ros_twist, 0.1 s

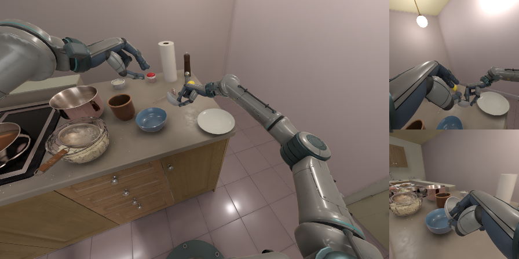R 662 -6 153, -21 70 -68, 78 54 32, 0, tips 14 39 121, 23 55 121, 4 53 121, -8 29 64, -17 31 57. L 552 93 353, 23 -58 -78, -85 28 -45, 19, tips 16 -32 121, 23 -66 123, 6 -66 122, -9 -31 77, -18 -32 68. Camera 130 -10 535, 68 -8 -72, -12 -99 0

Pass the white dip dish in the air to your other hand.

right_twist: {linear: {x: 0.010, y: -0.108, z: -0.019}, angular: {x: -0.40, y: -0.55, z: 0.25}}
right_gripper: {position: 0.000}
right_thumb: {thumb_x: 0.000, thumb_y: 0.000, thumb_z: 0.000}
right_index: {index_x: 0.000, index_y: 0.000, index_z: 0.000}
right_middle: {middle_x: 0.000, middle_y: 0.000, middle_z: 0.000}
right_ring: {ring_x: 0.000, ring_y: 0.000, ring_z: 0.000}
right_little: {little_x: 0.000, little_y: 0.000, little_z: 0.000}
left_twist: {linear: {x: 0.099, y: -0.055, z: -0.177}, angular: {x: 0.37, y: -0.27, z: -0.56}}
left_gripper: {position: 0.027}
left_thumb: {thumb_x: 0.000, thumb_y: 0.000, thumb_z: 0.000}
left_index: {index_x: 0.000, index_y: 0.000, index_z: 0.000}
left_middle: {middle_x: 0.000, middle_y: 0.000, middle_z: 0.000}
left_ring: {ring_x: 0.000, ring_y: 0.000, ring_z: 0.000}
left_little: {little_x: -0.003, little_y: 0.001, little_z: 0.020}
